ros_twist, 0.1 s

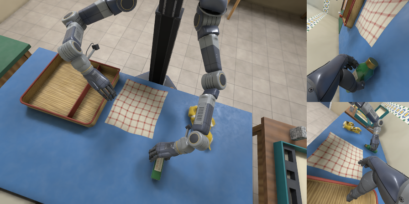R 489 -175 143, 0 0 -100, 27 96 0, 96, tips 15 -12 123, 21 106 124, 4 106 125, -13 107 122, -28 104 102. L 704 199 37, 42 1 -91, -4 100 -1, 50, tips 16 -18 124, 21 -81 126, 4 -85 125, -12 -86 122, -27 -89 109. Base. Camera 814 121 817, -45 -5 -89, -29 95 9

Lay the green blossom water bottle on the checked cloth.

right_twist: {linear: {x: 0.000, y: 0.000, z: 0.000}, angular: {x: 0.00, y: 0.00, z: 0.00}}
right_gripper: {position: 0.096}
right_thumb: {thumb_x: 0.000, thumb_y: 0.000, thumb_z: 0.000}
right_index: {index_x: 0.000, index_y: 0.000, index_z: 0.000}
right_middle: {middle_x: 0.000, middle_y: 0.000, middle_z: 0.000}
right_ring: {ring_x: 0.000, ring_y: 0.000, ring_z: 0.000}
right_little: {little_x: 0.000, little_y: 0.000, little_z: 0.000}
left_twist: {linear: {x: 0.007, y: 0.002, z: -0.031}, angular: {x: 0.00, y: 0.00, z: 0.00}}
left_gripper: {position: 0.062}
left_thumb: {thumb_x: -0.003, thumb_y: 0.020, thumb_z: -0.001}
left_index: {index_x: 0.000, index_y: 0.000, index_z: 0.000}
left_middle: {middle_x: 0.000, middle_y: 0.000, middle_z: 0.000}
left_ring: {ring_x: 0.000, ring_y: 0.000, ring_z: 0.000}
left_little: {little_x: 0.000, little_y: 0.000, little_z: 0.000}
cmd_vel: {linear: {x: 0.000, y: 0.000}, angular: {z: 0.00}}
